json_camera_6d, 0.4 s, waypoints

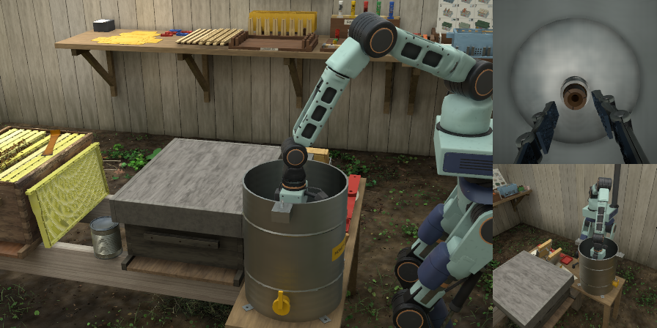R 133 226 1579, 3 92 40, -26 40 -88, 53. Base. Camera 1000, -2 -92 -40
{"arm": {"position": [0.133, 0.226, 1.579], "rotation": [0.965, 0.077, -0.251, -0.260, 0.395, -0.881], "gripper": 0.053}, "base": [0.000, 0.000, 0.000]}

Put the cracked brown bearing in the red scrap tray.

{"arm": {"position": [0.133, 0.258, 1.592], "rotation": [0.965, 0.080, -0.250, -0.261, 0.393, -0.882], "gripper": 0.053}, "base": [0.000, 0.000, 0.000]}
